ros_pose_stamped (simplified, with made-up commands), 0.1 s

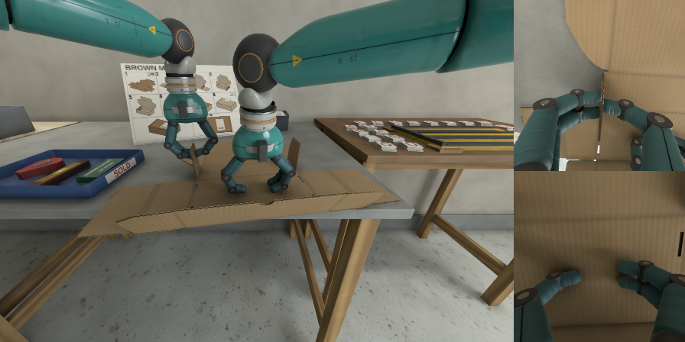R 539 -1 4, 17 1 -98, 18 -98 2, 47, tips 0 -32 130, 12 32 131, -12 32 130. L 626 154 44, 1 -1 -100, 18 -98 1, 0, tips 0 11 128, 12 -4 130, -12 -5 129. Base. Head 0 26. Camera 195 0 219, 90 0 -44, 0 -100 0
right_pose: {position: {x: 0.5393, y: -0.0006, z: 0.0042}, orientation: {x: 0.992, y: 0.092, z: 0.087, w: 0.004}}
right_gripper: {position: 0.0473}
right_thumb: {thumb_x: 0.0000, thumb_y: -0.0323, thumb_z: 0.1299}
right_index: {index_x: 0.0115, index_y: 0.0318, index_z: 0.1307}
right_middle: {middle_x: -0.0115, middle_y: 0.0324, middle_z: 0.1302}
left_pose: {position: {x: 0.6258, y: 0.1538, z: 0.0442}, orientation: {x: 0.996, y: 0.091, z: 0.005, w: 0.003}}
left_gripper: {position: 0.0000}
left_thumb: {thumb_x: 0.0000, thumb_y: 0.0106, thumb_z: 0.1282}
left_index: {index_x: 0.0115, index_y: -0.0044, index_z: 0.1296}
left_middle: {middle_x: -0.0115, middle_y: -0.0046, middle_z: 0.1294}
base: {forward: 0.0000, left: 0.0000, turn_left: 0.000}
head: {pan: 0.001, tilt: 0.459}

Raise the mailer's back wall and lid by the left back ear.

right_pose: {position: {x: 0.5382, y: -0.0010, z: -0.0118}, orientation: {x: 0.992, y: 0.094, z: 0.087, w: -0.003}}
right_gripper: {position: 0.0491}
right_thumb: {thumb_x: 0.0000, thumb_y: -0.0328, thumb_z: 0.1317}
right_index: {index_x: 0.0115, index_y: 0.0323, index_z: 0.1305}
right_middle: {middle_x: -0.0115, middle_y: 0.0344, middle_z: 0.1363}
left_pose: {position: {x: 0.6259, y: 0.1539, z: 0.0442}, orientation: {x: 0.996, y: 0.091, z: 0.010, w: -0.001}}
left_thumb: {thumb_x: 0.0000, thumb_y: -0.0034, thumb_z: 0.1192}
left_index: {index_x: 0.0115, index_y: 0.0077, index_z: 0.1226}
left_middle: {middle_x: -0.0115, middle_y: 0.0064, middle_z: 0.1224}
head: {pan: -0.001, tilt: 0.459}
